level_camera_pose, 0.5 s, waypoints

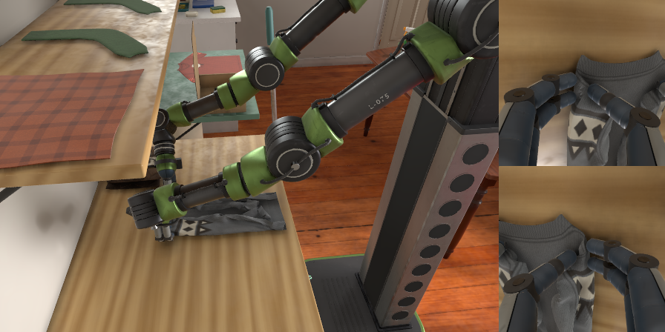R -248 762 815, 3 98 -22, -19 22 96, 11, tips 0 -15 146, 12 14 147, -12 13 147. L -237 763 686, -3 97 22, -4 -22 97, 12, tips 0 15 146, 12 -14 147, -12 -13 147. Base. Camera 784, 0 61 79, 100 1 0
R438690454503598478481522596011t500500500i500500500m500500500 L441691422497597522496478597012t500500500i500500500m500500500 B500500500

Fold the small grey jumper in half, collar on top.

R438692454503598478481522596000t500509500i500489500m500489500 L441693421497597522496478597000t500491500i500508500m500509499
